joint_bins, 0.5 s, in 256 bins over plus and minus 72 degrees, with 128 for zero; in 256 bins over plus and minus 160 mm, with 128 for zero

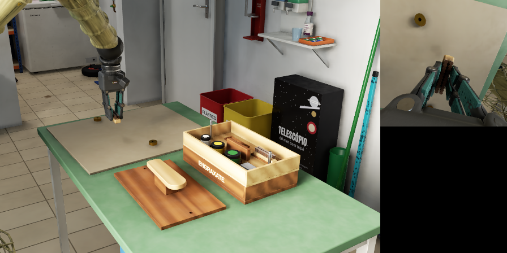R joints 138 27 38 117 -57 -55 -35, 640 -116 107, -1 -1 -100, -100 -7 1, 21. Torso joints 526. Camera 291 -1533 633, 38 85 -37, 91 -41 0

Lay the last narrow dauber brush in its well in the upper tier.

124 138 126 108 130 115 103 26 128
